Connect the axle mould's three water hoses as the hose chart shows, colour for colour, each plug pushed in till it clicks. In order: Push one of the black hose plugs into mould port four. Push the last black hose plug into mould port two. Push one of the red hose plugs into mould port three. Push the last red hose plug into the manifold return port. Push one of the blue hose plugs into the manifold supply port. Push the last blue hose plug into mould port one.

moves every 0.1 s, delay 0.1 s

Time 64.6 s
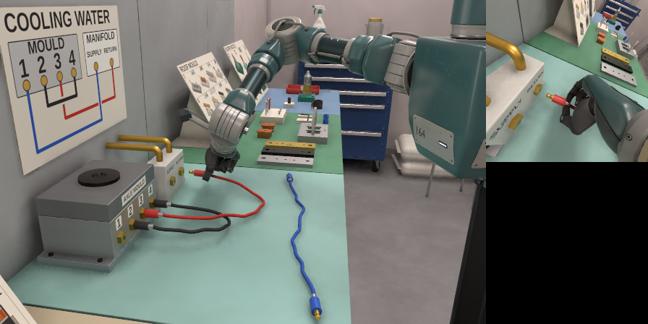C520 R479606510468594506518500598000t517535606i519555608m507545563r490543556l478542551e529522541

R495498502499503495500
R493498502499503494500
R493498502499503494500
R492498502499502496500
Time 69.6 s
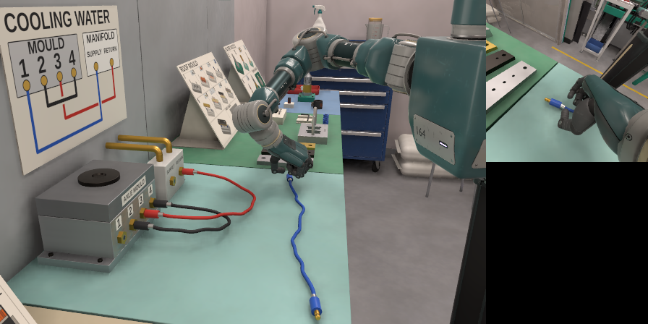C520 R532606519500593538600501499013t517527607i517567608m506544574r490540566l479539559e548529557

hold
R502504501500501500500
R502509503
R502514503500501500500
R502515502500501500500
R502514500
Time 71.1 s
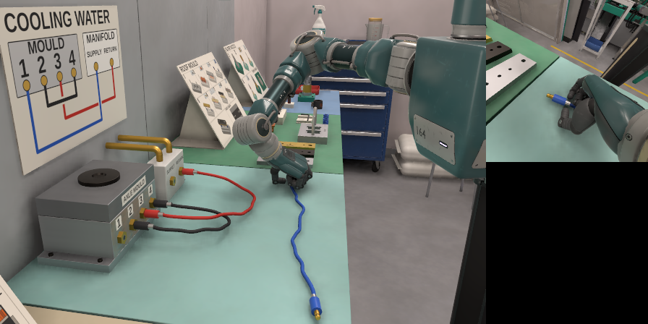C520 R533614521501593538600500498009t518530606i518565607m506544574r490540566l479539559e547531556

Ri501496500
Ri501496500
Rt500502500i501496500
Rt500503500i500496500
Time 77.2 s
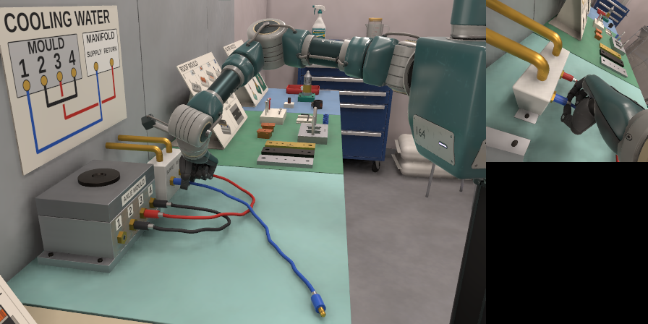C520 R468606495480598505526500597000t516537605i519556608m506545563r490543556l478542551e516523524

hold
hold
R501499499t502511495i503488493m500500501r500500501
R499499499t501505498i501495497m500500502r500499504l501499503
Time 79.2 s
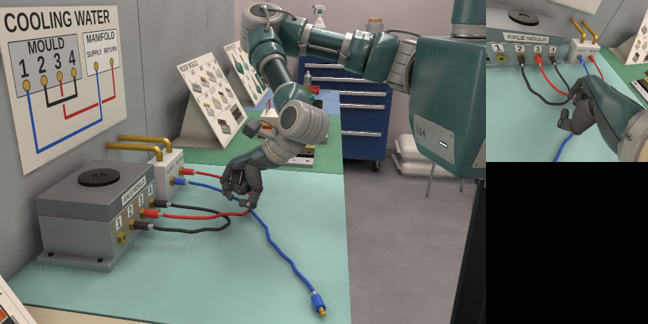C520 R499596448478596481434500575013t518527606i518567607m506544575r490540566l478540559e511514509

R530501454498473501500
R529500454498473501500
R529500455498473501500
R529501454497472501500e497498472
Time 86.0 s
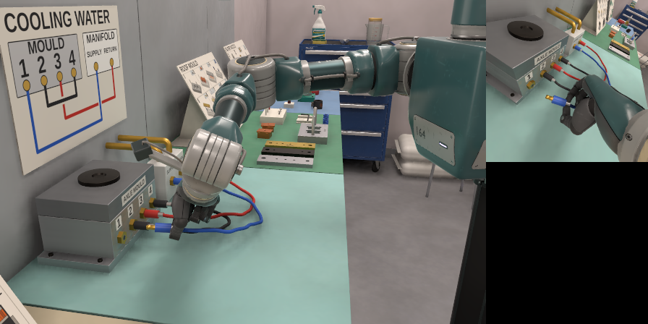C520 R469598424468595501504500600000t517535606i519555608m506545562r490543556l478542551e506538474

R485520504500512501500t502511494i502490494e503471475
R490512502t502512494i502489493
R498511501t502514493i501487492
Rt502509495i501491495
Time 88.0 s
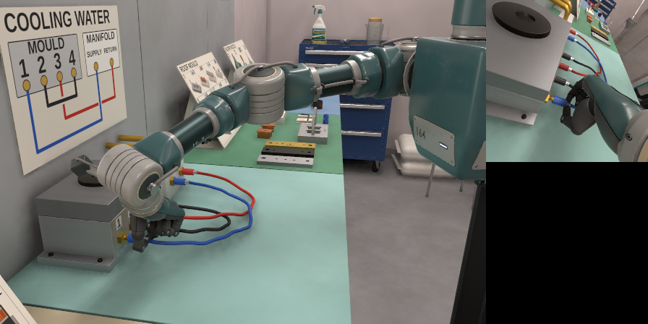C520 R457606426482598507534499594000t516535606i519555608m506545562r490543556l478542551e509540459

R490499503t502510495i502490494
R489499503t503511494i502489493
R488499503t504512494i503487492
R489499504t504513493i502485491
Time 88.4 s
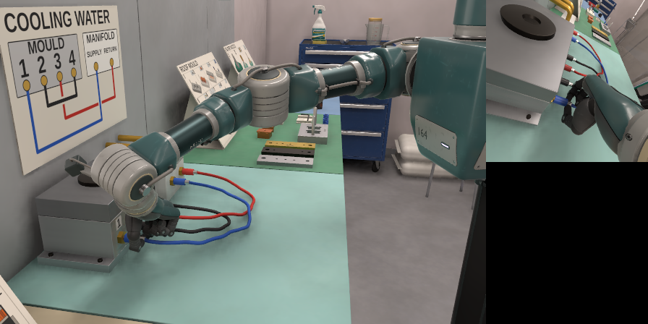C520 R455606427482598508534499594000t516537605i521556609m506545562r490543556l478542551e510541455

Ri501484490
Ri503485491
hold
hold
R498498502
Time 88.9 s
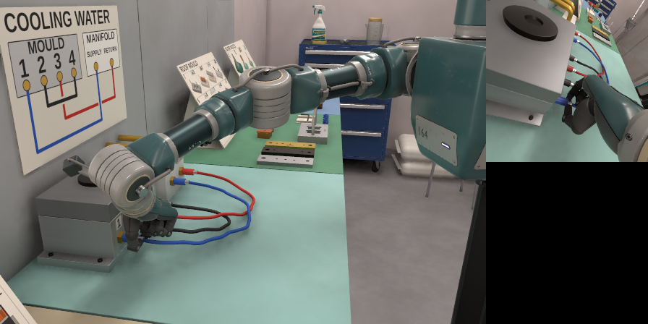C520 R454606427482598508534499594000t514538605i519556608m506545562r490543556l478542551e511541454

R502498501
R505498501
R507497500
R507497500
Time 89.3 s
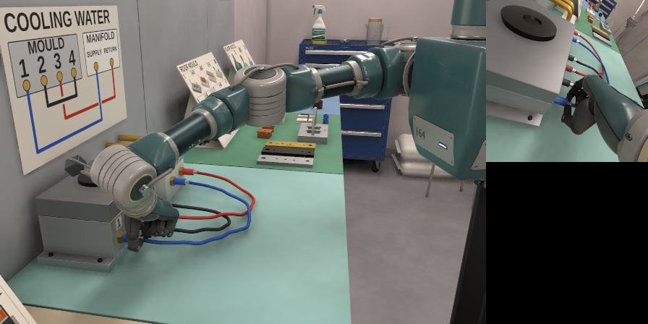C520 R455606427482598508535499594000t515537605i519555608m506545562r490543556l478542551e510541457

Rt503512494i502487492
Rt503513493i502486491
hold
Rt503514493
hold
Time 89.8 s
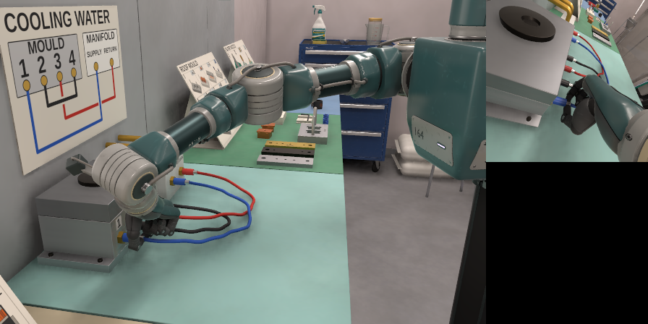C520 R455606427482598508534499594000t516536605i520554609m506545562r490543556l478542551e509540458

Rm500500501
R503499499t502510495i501491493m500499503r500499502l500500501
R500499500t502502499i500500497m500498507r500498507l500499503
R500496500500500500500t502497501i499506499m500499507r500498506l501498506
R502492500t502499501i500504499
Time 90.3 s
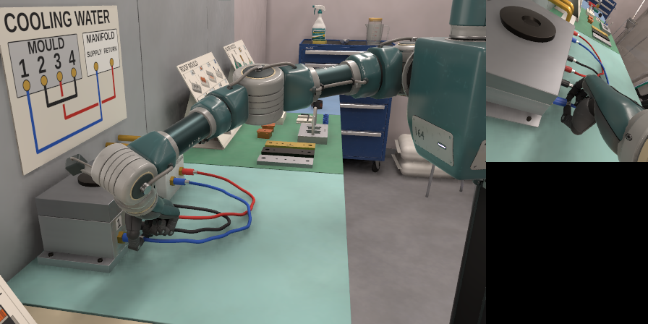C520 R455606427482598508534499594000t515536605i519555608m506544565r490542558l478541552e509540458

R503487500t502493502i498509500m500501506r500500502l500499503
R504483500t502497500i499504500m500500505r500500502l500500502
R510477498t501492501i499507500m500500502r500500502
R518471496t499490500i499509500m500500501r500500502l500500502
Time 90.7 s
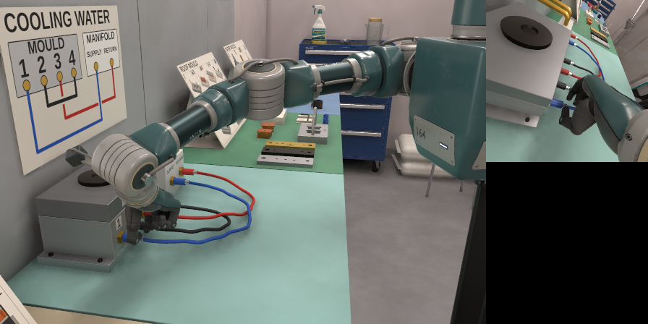C520 R456601427482598508534499594008t518531607i518564608m507544573r490541563l478540557e509537459

R528471494t498489499i499511500r500500502
R535475493t498492499
R537479493l501500501e500468509
R534483494r500500501e501473505
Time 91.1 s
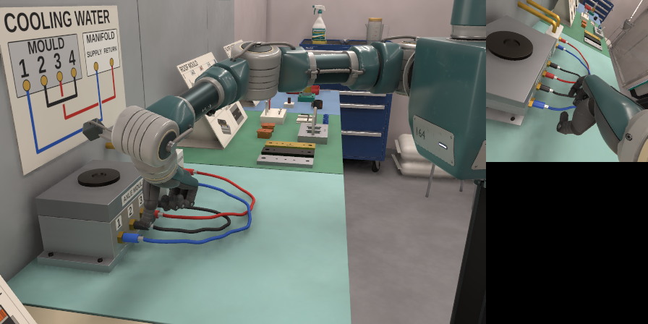C520 R466590425482598507534499594024t516520606i517574608m507544574r490541565l478540559e507528465

R525488495e501484501
R517492496e501492500
R509496498e501496501
hold
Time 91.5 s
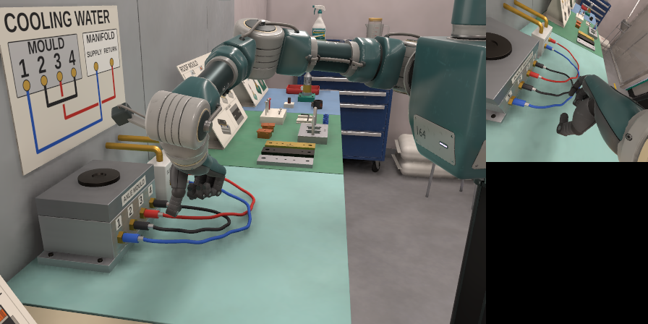C520 R476584423481598508534499594026t516518606i517575608m507544574r490541566l479540560e507520467

hold
hold
hold
hold
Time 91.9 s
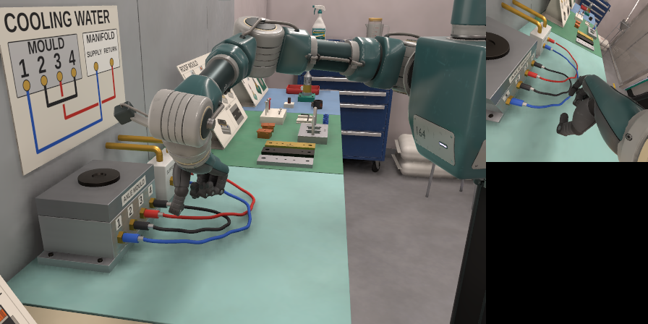C520 R477584423482598508534499594026t516518606i517575608m507544574r490541566l479540560e507519468

hold
hold
hold
hold
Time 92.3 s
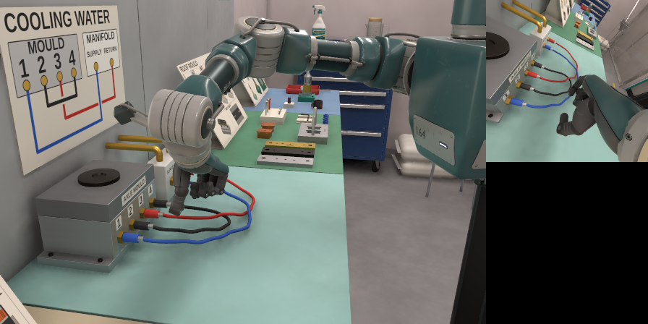C520 R477584423482598508534499594026t516518606i517575608m507544574r490541566l479540560e507519468

hold
hold
hold
hold
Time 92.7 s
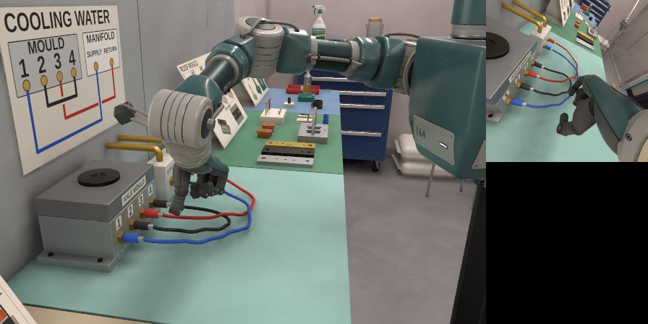C520 R477584423482598508534499594026t516518606i517575608m507544574r490541566l479540560e507519468

done
